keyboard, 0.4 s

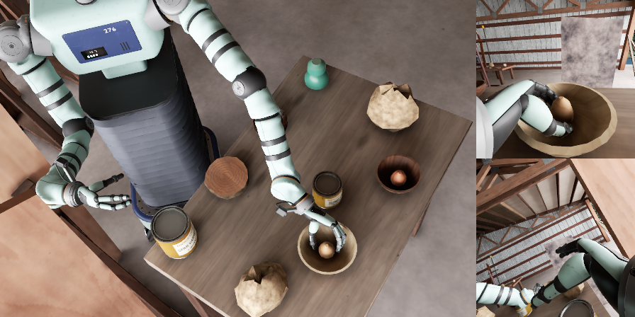R -433 1038 604, 93 11 36, 38 -33 -87, 81, tips 13 -10 103, 18 89 104, 3 90 105. L 61 1284 517, 3 68 -73, -97 19 14, 48, tips 13 -9 105, 18 -69 106, 3 -69 105. Camera 1318, -12 84 53, 99 14 0

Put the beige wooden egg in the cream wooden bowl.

L> r28 w1 z2 thumb 0 1 0 middle 0 -2 0
